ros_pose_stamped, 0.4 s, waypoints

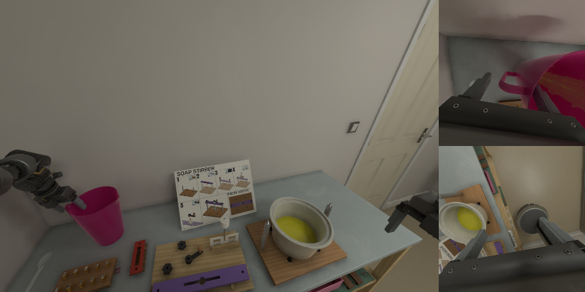R 431 -379 387, 0 0 -100, -92 -39 0, 110. L 510 744 195, 24 -6 -97, 28 -95 12, 84. Base. Head 11 27. Camera 141 18 755, 87 17 -45, 19 -98 0
right_pose: {position: {x: 0.4310, y: -0.3792, z: 0.3869}, orientation: {x: -0.833, y: 0.554, z: 0.001, w: 0.001}}
right_gripper: {position: 0.1100}
left_pose: {position: {x: 0.5103, y: 0.7442, z: 0.1945}, orientation: {x: 0.982, y: 0.146, z: 0.114, w: 0.046}}
left_gripper: {position: 0.0845}
base: {forward: 0.0000, left: 0.0000, turn_left: 0.000}
head: {pan: 0.193, tilt: 0.471}

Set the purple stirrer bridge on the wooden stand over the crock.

right_pose: {position: {x: 0.4306, y: -0.3795, z: 0.3870}, orientation: {x: -0.833, y: 0.554, z: 0.001, w: 0.001}}
left_pose: {position: {x: 0.4888, y: 0.7299, z: 0.2783}, orientation: {x: 0.987, y: 0.115, z: 0.103, w: 0.045}}
